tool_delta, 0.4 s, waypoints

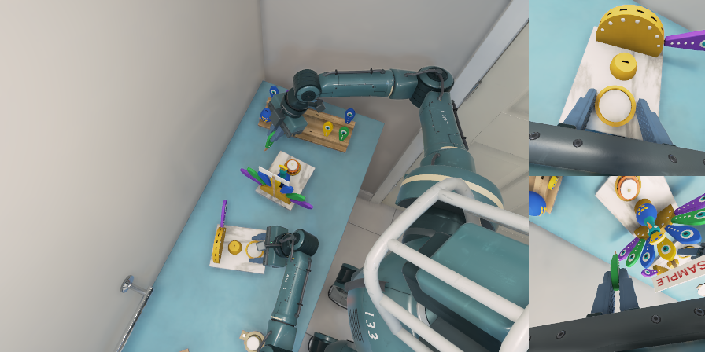R -13 939 504, -41 90 -15, 49 7 -87, 8. L -75 1131 217, -66 74 7, 11 0 99, 57. Base. Camera 1163, -4 93 37, 100 4 0

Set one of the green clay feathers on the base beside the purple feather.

R426512522483485473492 L494499506500498501490
